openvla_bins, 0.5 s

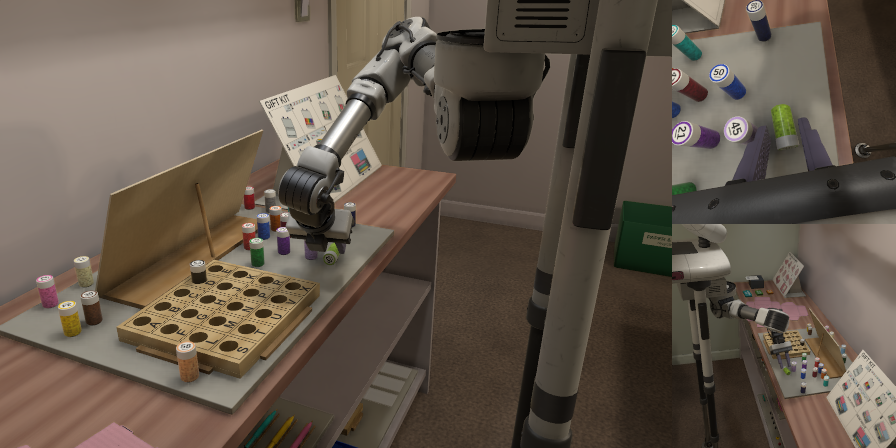R -10 42 1110, 19 43 88, 96 9 -25, 33. Base. Camera 525, -1 -92 -39

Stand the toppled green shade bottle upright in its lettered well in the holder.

128 139 133 128 128 128 77 128 128 128
